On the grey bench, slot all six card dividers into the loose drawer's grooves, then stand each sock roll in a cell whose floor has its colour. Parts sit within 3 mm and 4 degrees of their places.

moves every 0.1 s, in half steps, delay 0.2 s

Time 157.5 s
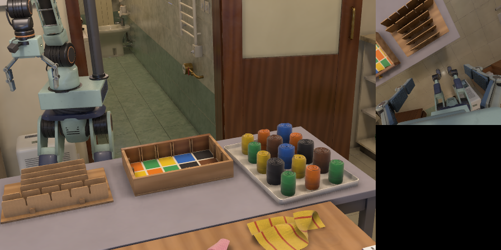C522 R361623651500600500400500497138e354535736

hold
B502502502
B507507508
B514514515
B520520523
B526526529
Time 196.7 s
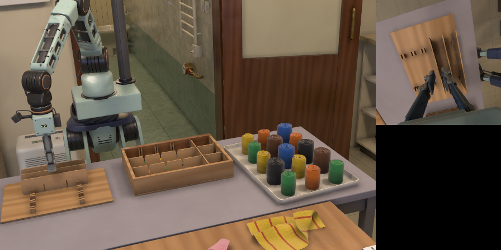C522 R381672601500600500471499596022e401554671

hold
R501512502
R504524502
R503532501499502498500
R502536499
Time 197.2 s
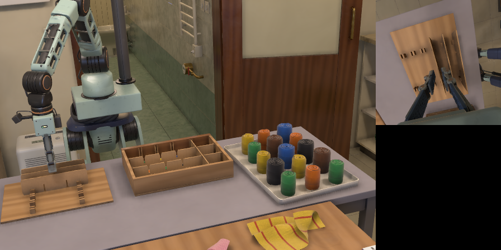C522 R381673601500600500471500596022e401555670

R500530500
R501524502
R500512500
R500508500
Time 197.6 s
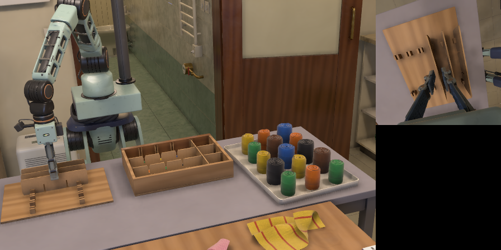C522 R382680601500600500472500596022e401557668

R500506500
R500504500500500500478
hold
hold
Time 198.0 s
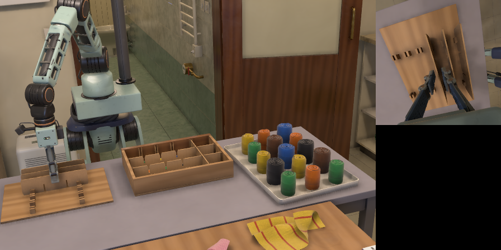C522 R382682601500600500472500596022e401558667

hold
hold
hold
R500498500
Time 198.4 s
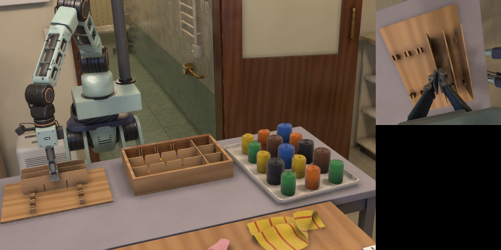C522 R382682601500600500472500596002e401558667

R500486500
R500468500
R500442500
R503424501
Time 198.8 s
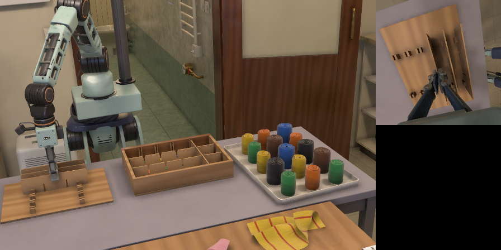C522 R382681601500600500472500596002e401558667

R514424503
R529438508503496501500
R559458514503484501500
R585478521500472500500
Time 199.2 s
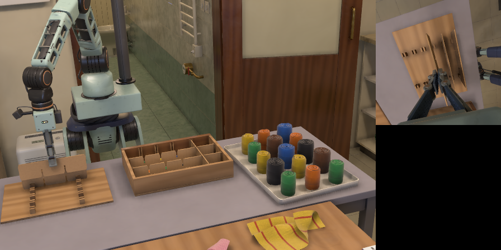C522 R382669601500600499472501596002e402552674

R600492526500460500500
R603498526500452500500
R603500526502448499500
R604498525502446499500
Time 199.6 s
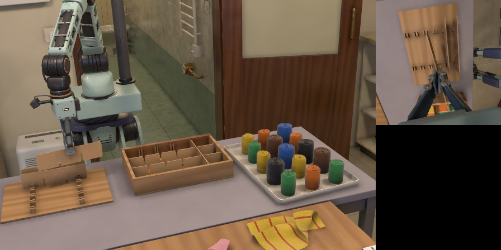C522 R396661605500600500458500591002e407547680

R603500526502448499500
R603500526501448497500
R603500526499448498500
R604500528500448500500
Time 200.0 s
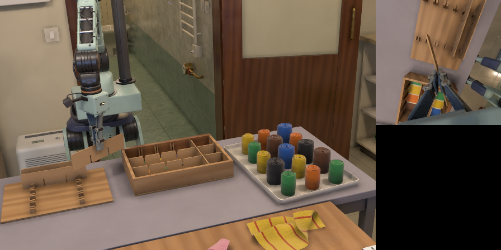C522 R419661610500600500426499567002e413545685

R603500526500448500500
R602502525501448497500
R600500526501448497500
R603500526500450500500e524510494
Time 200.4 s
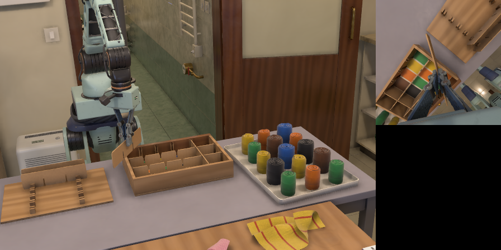C522 R445661617499600500404499528002e418545686

R604500528500450500500
R603502526499452498500
R586506523499466498500
R570510519499480498500
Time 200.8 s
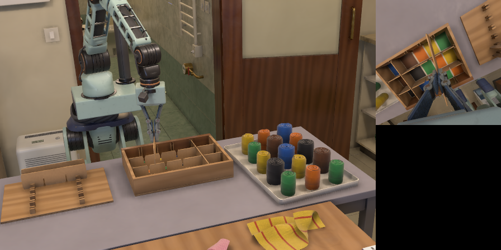C522 R467661623499600500401499489002e424548685

R549514513
R525516505
R508514502502500499500
R502510499
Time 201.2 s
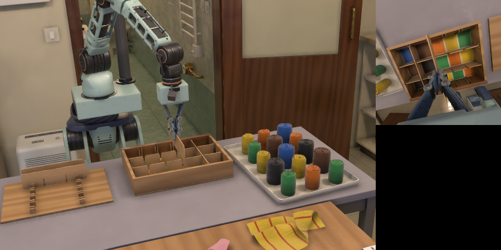C522 R483663627500600499404500472002e431551684

R500506500
R500504500
hold
hold
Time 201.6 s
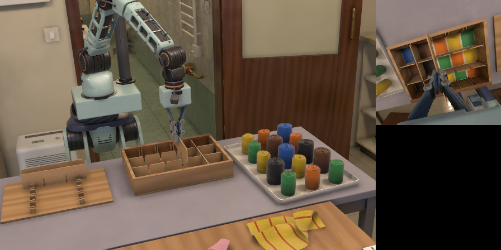C522 R484665627500600500404500472002e432552683

hold
R499506503
R499514503
R501518502499500503500
R500520500
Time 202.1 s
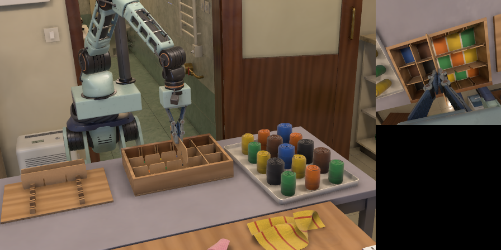C522 R484666627500600500404500472002e432552683

R500520500
R500520500
R500526500
R498534501500500500500
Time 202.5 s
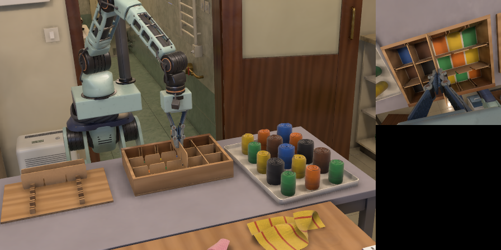C522 R484670627499600500404499472002e434554681

R498536501
R498534501
R500530500
R500524500
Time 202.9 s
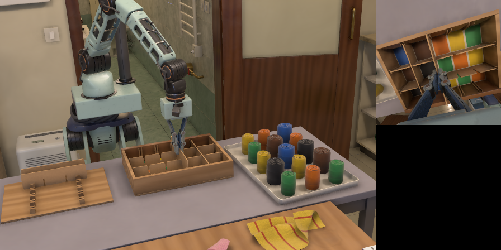C522 R484677627500600500404500471002e435556679

R500516500
R500512500
hold
R500504500
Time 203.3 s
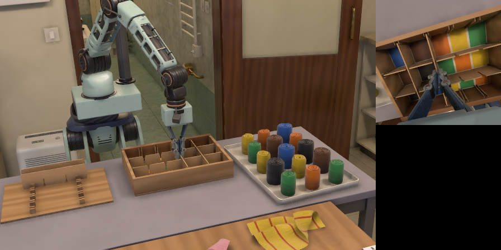C522 R484682627500600500404499471002e437559677

hold
hold
R500500500
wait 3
R500500500500500500516
hold
hold
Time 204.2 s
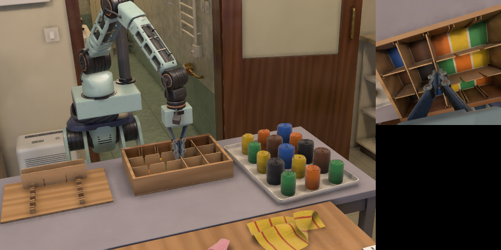C522 R484683627500600500404499472002e437559677

hold
hold
hold
R500496500
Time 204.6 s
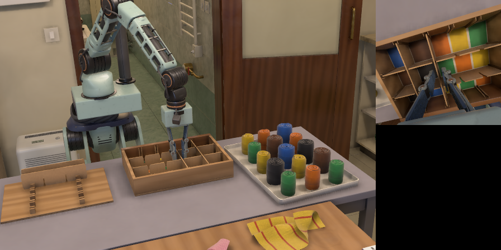C522 R484683627500600500404499472022e437559677

R500484500
R497464499
R489442498
R472434494500506500500
R442450492500518500500
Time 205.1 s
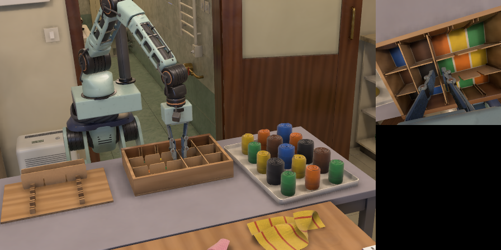C522 R484679627499600500404499471022e436557679

R415470486501530502500
R398486482502542499500
R394496480502550499500
R393500481501552502500
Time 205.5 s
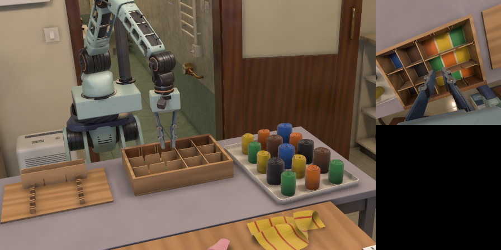C522 R472668626499600499401499484022e428550684

R393500481501554502500
R394500483500552500500
R389500483500552500500
R391500482501552502500
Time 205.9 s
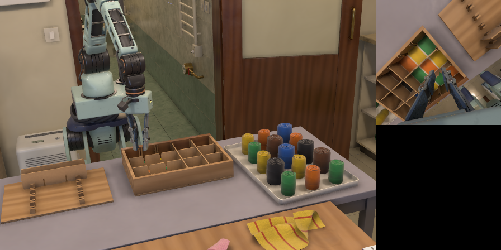C522 R449668622500600500403500522022e420546685

R393500481501552502500
R393500481499552503500
R391500482498554501500
R394500483500552500500
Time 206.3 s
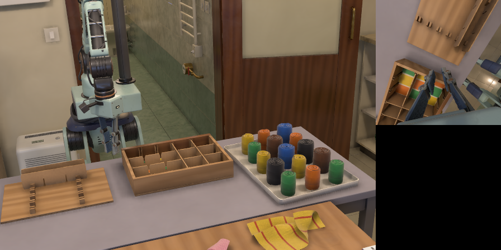C522 R425668618500600501419500558022e413544686

R391500482500552500500
R395500482499550503500
R399502484499544503500
R409506485500532500500
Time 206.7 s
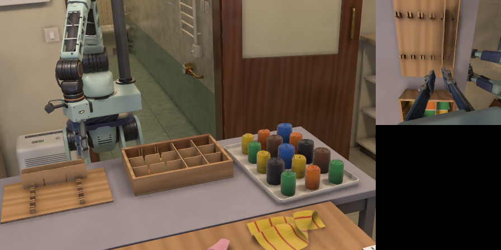C522 R404668615501600501444500583022e407545683

R426510488500518500500
R452514493
R476516496
R492514498
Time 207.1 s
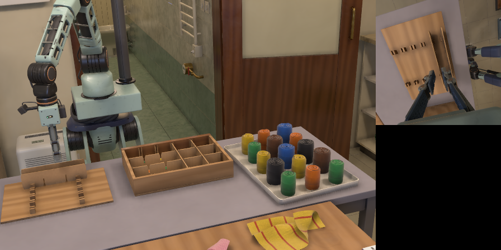C522 R382669611501600500472500596022e402548679

R497510499
R500506500
R502504499
hold
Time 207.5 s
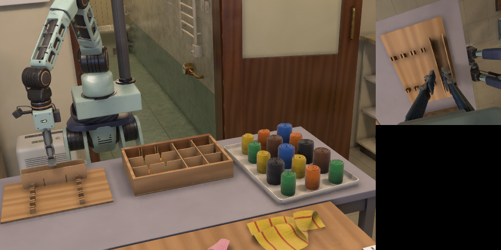C522 R379671611501600500472500596022e400549677

hold
hold
R500510500
R500522500
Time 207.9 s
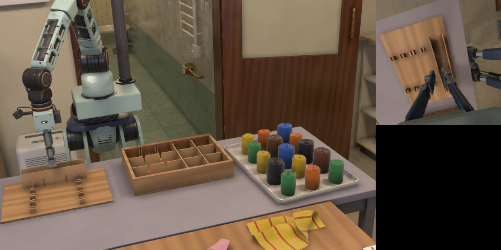C522 R379672610500600500472500596022e400550676

R500534500
R501536502
R499530503
R498520501498500501500
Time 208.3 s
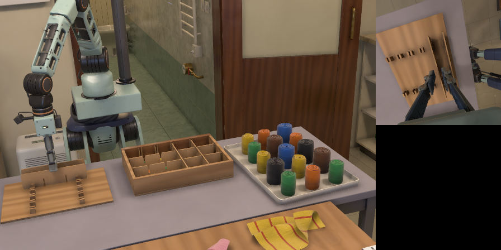C522 R379676610500600500472500596022e400551674

R500514500
R502508499
R502504499
R500502500500500500478
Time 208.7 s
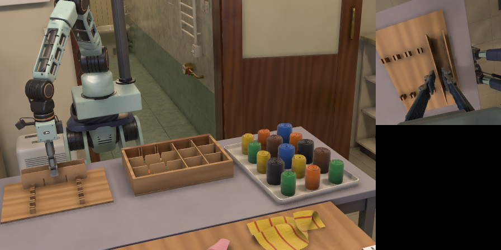C522 R379682611500600500472500596022e400553672

R500502500
hold
hold
hold
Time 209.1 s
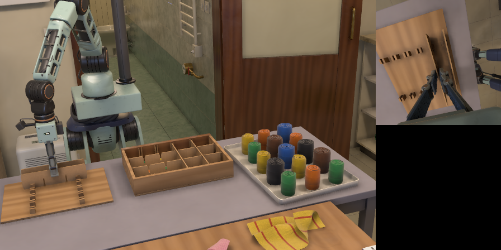C522 R379682610500600500472500596004e400553671

hold
R500498500
R500486500
R500470500
R500444500
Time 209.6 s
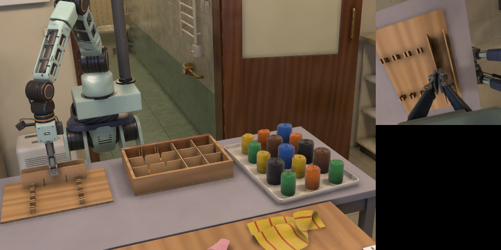C522 R379682610500600500472500596002e400553672

R503426501
R513424501
R527438504502496499500
R556456506502482499500
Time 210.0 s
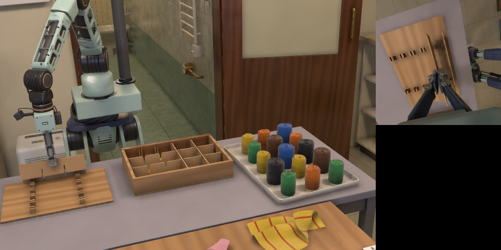C522 R379673610500600499472501596002e401549677

R583476511500468500500
R600492514501454502500
R605498515501444502500
R607500514502440499500
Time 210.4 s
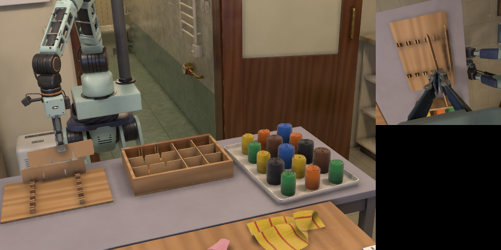C522 R390661612500600499460501592002e404544685

R604500514501440497500
R605500515501440497500
R602500515500440500500
R604500514500442500500
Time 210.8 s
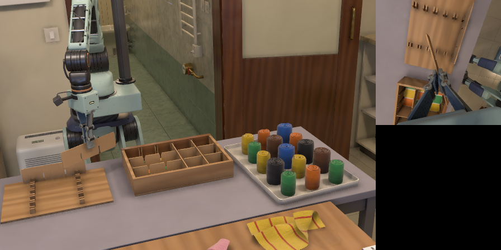C522 R413661615500600500424500566002e410543688

R607502514502442499500
R604502516502440499500
R605500515499438498500
R605500515499442498500
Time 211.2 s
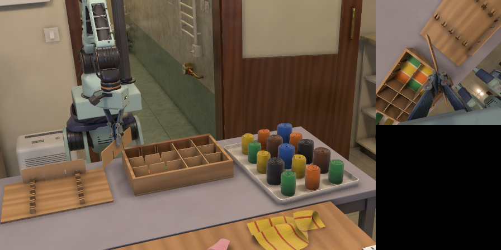C522 R436661618499600500404499527002e415543688

R601502513500446500500
R586506511502460499500
R571510511501476497500
R545514507
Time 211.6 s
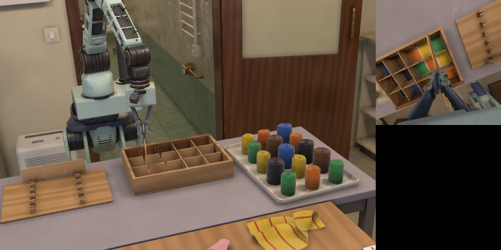C522 R458661621499600500402499483002e422546686

R524516504
R508514502
R503510501500500500500
R500508500
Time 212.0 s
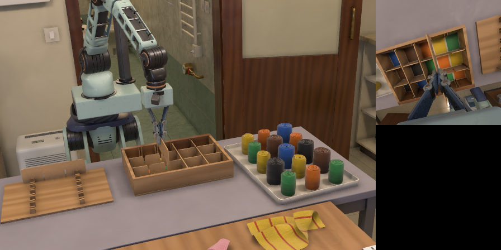C522 R469663623500600500404500472002e426549684

hold
hold
hold
R500508500
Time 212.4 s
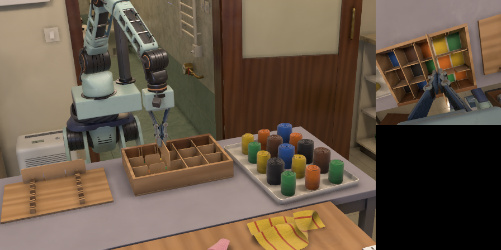C522 R470666623500600500404500472002e427550683

R501514502
R499518503
R498518501498498501500
R499520498
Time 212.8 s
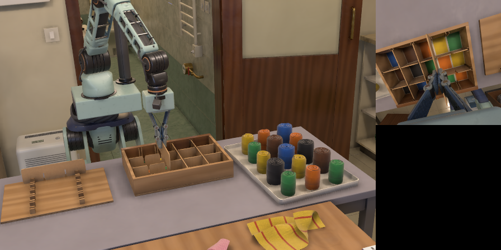C522 R470668623500600500404500472002e427550683

R500522500
R500526500
R500532500
R500536500
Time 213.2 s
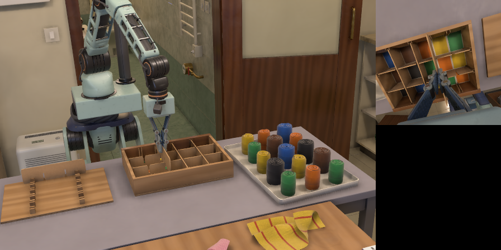C522 R470672623500600499404499471002e428551681

R500536500
R498532501e502514482
R500526500
R500518500
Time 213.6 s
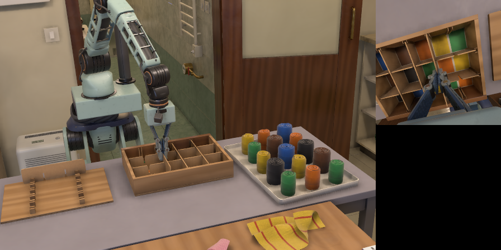C522 R470679623499600500404499471002e430554678

R499512498
R500506500
R500508500
hold
